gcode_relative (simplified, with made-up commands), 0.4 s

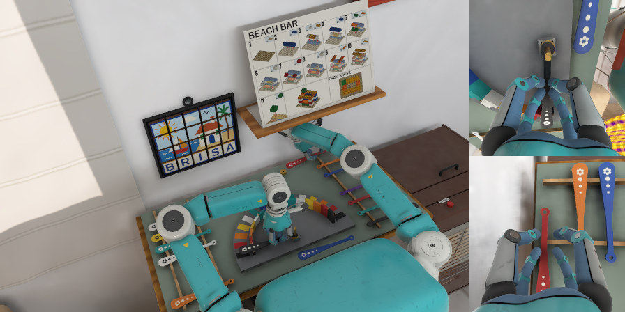R 668 -272 51, 6 -58 -82, -70 56 -44, 32, tips 0 -23 123, 23 0 123, 0 23 123, -23 0 123. L 353 43 56, -1 2 -100, -77 -63 -1, 11, tips 0 12 122, 13 0 123, 0 -12 123, -14 0 123. Base. Camera -361 352 1061, 73 -21 -64, -36 -93 -11

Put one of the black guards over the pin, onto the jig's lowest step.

T1 G91 G1 X4.1 Y-1.0 Z-2.9 A3.2 B-0.2 C-0.4 S31.9
T2 G91 G1 X0.0 Y0.0 Z0.0 A0.0 B0.0 C0.0 S0.0
T2 M100 (thumb) 0.0 -2.9 -1.3
T2 M100 (index) -3.0 0.0 -2.1
T2 M100 (middle) 0.0 3.1 -2.5
T2 M100 (ring) 2.5 0.0 -2.0
